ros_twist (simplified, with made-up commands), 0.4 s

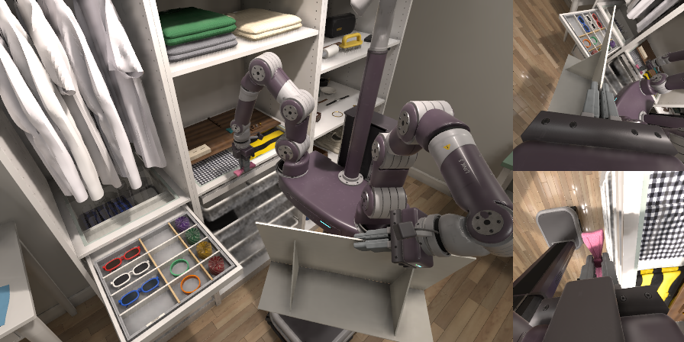R 129 -413 135, -3 0 -100, 5 -100 0, 16. L 328 286 461, 23 -72 -65, -70 -59 41, 7. Base. Camera 717 458 959, -47 -62 -63, -78 62 -4

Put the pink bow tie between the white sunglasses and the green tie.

right_twist: {linear: {x: 0.275, y: 0.064, z: -0.021}, angular: {x: 0.00, y: 0.01, z: -0.03}}
right_gripper: {position: 0.012}
left_twist: {linear: {x: 0.001, y: -0.001, z: 0.000}, angular: {x: 0.00, y: 0.00, z: 0.00}}
left_gripper: {position: 0.000}
cmd_vel: {linear: {x: 0.000, y: 0.000}, angular: {z: 0.000}}
